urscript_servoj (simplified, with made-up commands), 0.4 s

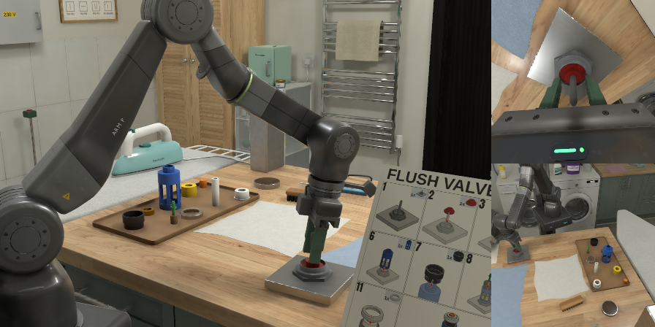R joints 44 46 76 3 67 -163, 399 -397 928, -8 15 -98, -88 -47 0, 40. Torso joints 472. Base. Camera -639 -662 1395, 90 35 -26, 36 -93 -1
servoj([0.7617, 0.8094, 1.3203, 0.0579, 1.1763, -2.8522])
rq_move(162)
set_torso([0.472])
set_base([0.000, 0.000, 0.0000])

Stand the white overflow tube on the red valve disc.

servoj([0.7269, 0.6877, 1.2809, 0.0582, 1.3044, -2.8415])
